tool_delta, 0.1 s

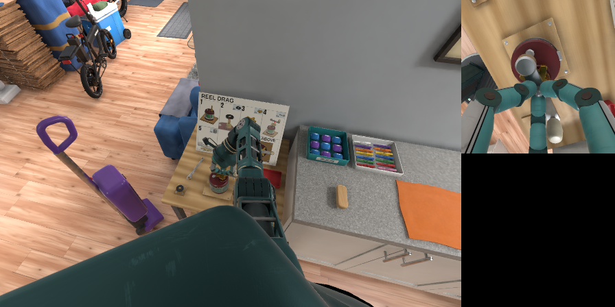R -33 739 454, -12 99 4, 91 9 41, 6, tips 0 -11 153, 10 6 152, -9 5 152. Base. Head 66 54. Camera 898, 0 81 59, 100 0 0

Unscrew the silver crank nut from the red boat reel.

R501500500497505443494t500505498i495497497m508495496 B500500500
